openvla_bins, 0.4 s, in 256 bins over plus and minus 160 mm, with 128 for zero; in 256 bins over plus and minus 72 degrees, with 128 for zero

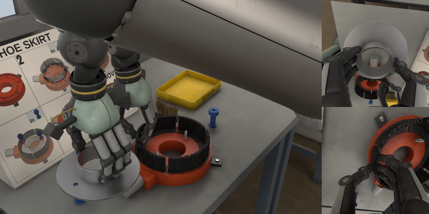R -54 62 898, 12 86 49, 98 -2 -19, 3, tips 0 -13 145, 23 12 147, 0 8 147, -23 10 147. L -119 100 694, 0 85 53, -77 -34 54, 74, tips 0 47 145, 23 -38 147, 0 -45 147, -23 -40 147. Base. Camera 593, 0 -85 -53

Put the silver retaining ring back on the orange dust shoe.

128 128 128 128 128 128 17 128 125 128 128 131 128 128 131 128 128 131 128 128 128 128 128 128 128 120 128 128 128 128 128 128 128 128 128 128 128 128 128 128 128
